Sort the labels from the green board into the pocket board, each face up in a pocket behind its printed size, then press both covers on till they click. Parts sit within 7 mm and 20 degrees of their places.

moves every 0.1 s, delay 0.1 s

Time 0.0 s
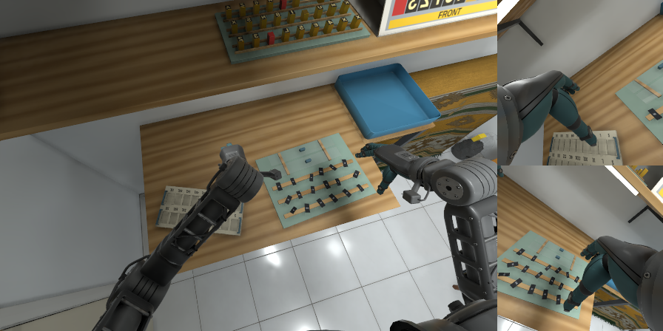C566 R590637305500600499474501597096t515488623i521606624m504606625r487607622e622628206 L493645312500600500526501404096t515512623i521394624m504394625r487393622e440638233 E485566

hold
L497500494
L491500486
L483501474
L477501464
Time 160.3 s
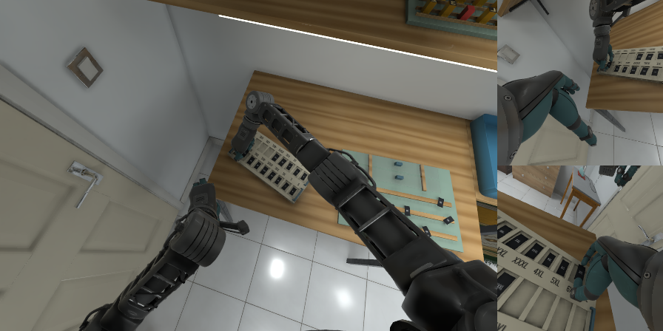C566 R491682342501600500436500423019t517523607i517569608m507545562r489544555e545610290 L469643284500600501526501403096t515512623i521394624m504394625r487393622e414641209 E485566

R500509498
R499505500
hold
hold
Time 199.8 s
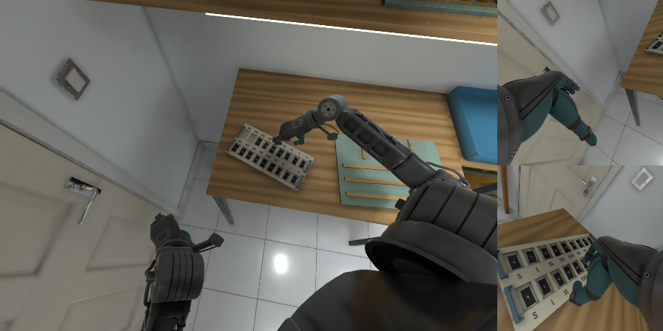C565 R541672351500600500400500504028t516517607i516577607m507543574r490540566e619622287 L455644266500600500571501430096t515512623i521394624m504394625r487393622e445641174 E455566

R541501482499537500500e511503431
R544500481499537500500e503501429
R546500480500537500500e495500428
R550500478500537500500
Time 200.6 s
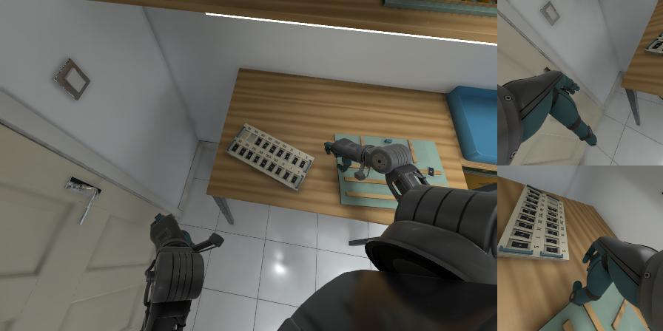C565 R583672333499600500456499590028t516517607i516577607m507543574r490540566e619619228 L455644266500600500571501430096t515512623i521394624m504394625r487393622e445641174 E455566

R561501474500522499500e508459466
R562500474500516500500e506461471
R562500474500511500500e491479475
R560501474500507500500e482494479
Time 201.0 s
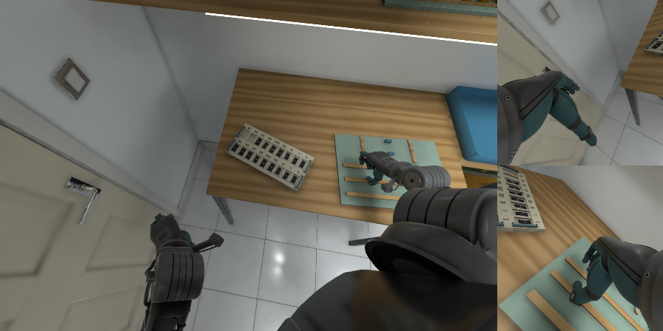C565 R613672320500600500486500599028t516517607i516577607m507543574r490540566e617603209 L455644266500600500571501430096t515512623i521394624m504394625r487393622e445641174 E455566

R561502474e486498486
R562501474500499499500e493497492
R562501474500496499500e499498498
R559504475500493500500e506499504
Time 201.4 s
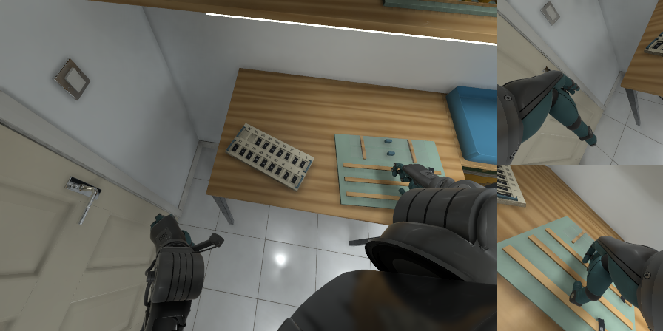C565 R640672308500600500487500599028t516517607i516577607m507543574r490540566e613602205 L455644266499600500571501430096t515512623i521394624m504394625r487393622e445641174 E455566

R555508477500492500500
R545512482500493499500
R533515486499494499500e512499512
R519516491499496500500e511497510
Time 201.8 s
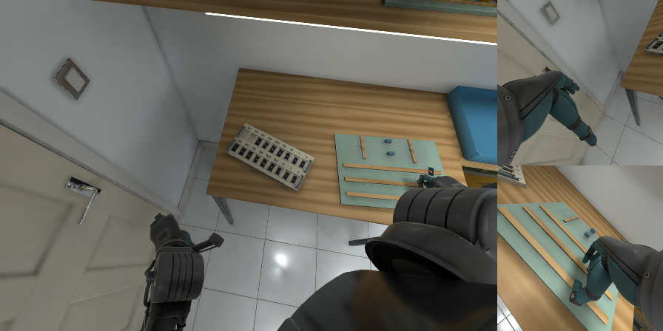C565 R658676301500600501477499597028t516517607i516577607m507543574r490540566e616603208 L455644266499600500571501430096t515512623i521394624m504394625r487393622e445641174 E455566

R510513495500498500500e507498506
R504508499500499499500
R501503500
hold
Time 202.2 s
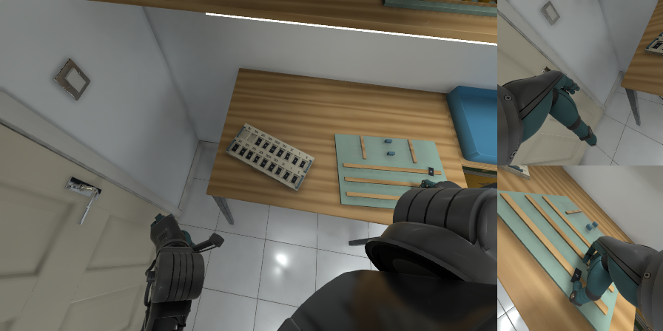C565 R662680299500600500474500597028t516517607i516577607m507543574r490540566e620602211 L455644266499600500571501430096t515512623i521394624m504394625r487393622e445641174 E455566

hold
R501507500500501500500
R502513500500502500500e502501503
R501513500500502500500e504499503
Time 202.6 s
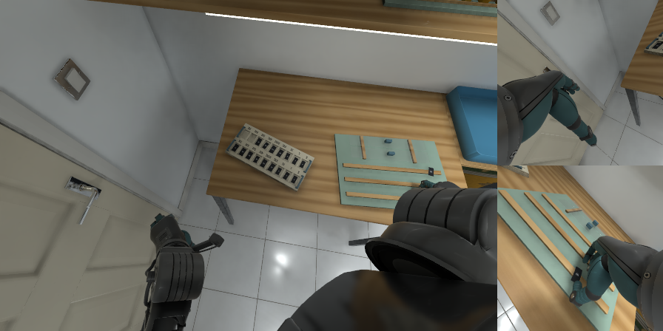C565 R663682299500600500475500597028t516517607i516577607m507543574r490540566e619603211 L455644266499600500571501430096t515512623i521394624m504394625r487393622e445641174 E455566

R501509500e503498502
R500506500
hold
hold
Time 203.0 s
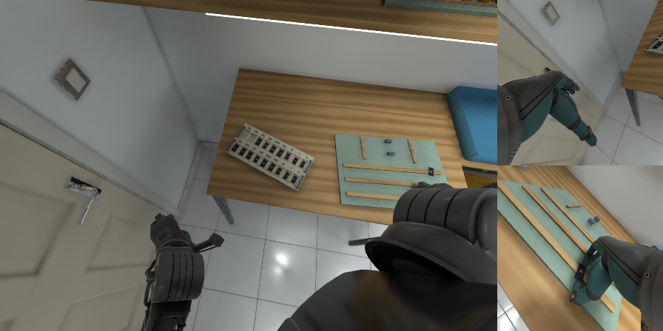C565 R663686299500600500477500597028t516517607i516577607m507543574r490540566e621603212 L455644266499600500571501430096t515512623i521394624m504394625r487393622e445641174 E455566

hold
Rt500505500i500495500
hold
Ri500495500
Rt501502500i501495500
Rt501502500i501495500
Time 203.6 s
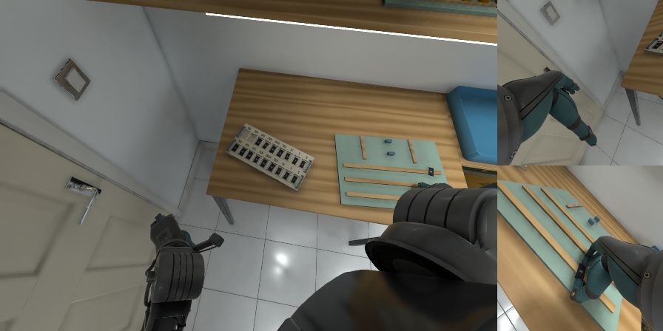C565 R663686299500600500476500597020t516522607i517571607m507543574r490540566e621603212 L455644266499600500571501430096t515512623i521394624m504394625r487393622e445641174 E455566

Ri500495500
Rt499498500i500499500
Rt499501499i500497499m500500498r500500498
Rt500503499i501497498m500500497r500500497
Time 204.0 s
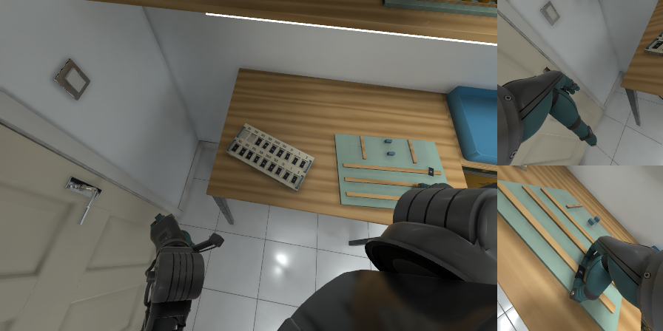C565 R663686299500600500476500597020t517521607i517568608m507543574r490540566e621603212 L455644266499600500571501430096t515512623i521394624m504394625r487393622e445642174 E455566

Rt500505499i501495498m500500497
Rt500505499m500500497r500500497
Ri501494498m500500497r500500497
Rm500500497
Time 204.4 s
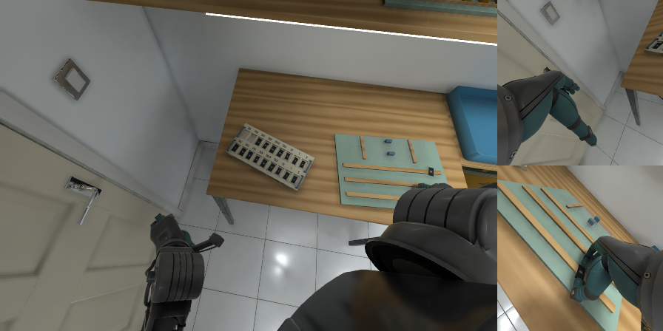C565 R663686299500600500476500597018t517523606i517569608m507543571r490540562e621603212 L455644266499600500571501430096t515512623i521394624m504394625r487393622e445641174 E455566

Rm500500497r500500497
hold
R500497500t500503499m500500497r500501497
R500492500e499499498
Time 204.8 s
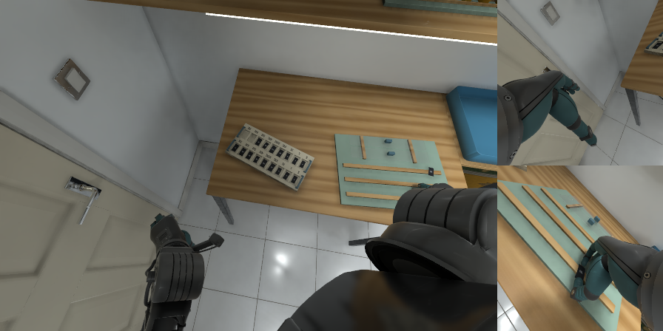C565 R663686299500600500476500597018t517523606i517569608m507543567r490541558e621602212 L455644266499600500571501430096t515512623i521394624m504394625r487393622e445641174 E455566

R497484502m500500497e496500495
R491477504500499500500m500501498r500501499e493500493
R477475510500497500500e492500492
R462477517500495500500e492500492
